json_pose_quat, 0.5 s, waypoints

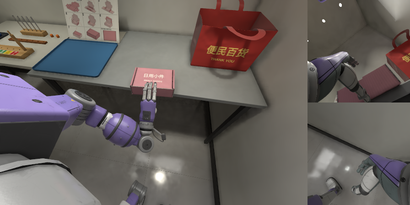R 28 -304 437, -10 60 -80, 13 -78 -61, 45, tips 15 17 124, 21 77 125, 4 77 125, -13 77 122. L 470 227 820, 91 39 -15, -12 -9 -99, 96, tips 15 10 124, 21 -103 125, 4 -103 126, -13 -103 121. Base. Head 32 54. Camera 162 38 1256, 50 30 -81, 52 -85 0
{"right": {"position": [0.028, -0.304, 0.437], "rotation": [0.318, -0.944, -0.080, 0.028], "gripper": 0.045, "thumb": [0.015, 0.017, 0.124], "index": [0.021, 0.077, 0.125], "middle": [0.004, 0.077, 0.125], "ring": [-0.013, 0.077, 0.122]}, "left": {"position": [0.470, 0.227, 0.820], "rotation": [0.539, -0.639, 0.405, -0.370], "gripper": 0.096, "thumb": [0.015, 0.010, 0.124], "index": [0.021, -0.103, 0.125], "middle": [0.004, -0.103, 0.126], "ring": [-0.013, -0.103, 0.121]}, "base": [0.000, 0.000, 0.000], "head": [0.551, 0.950]}

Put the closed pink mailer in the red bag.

{"right": {"middle": [0.004, 0.076, 0.125]}, "left": {"position": [0.459, 0.230, 0.794], "rotation": [0.586, -0.609, 0.385, -0.371], "middle": [0.004, -0.104, 0.126], "ring": [-0.013, -0.104, 0.121]}}
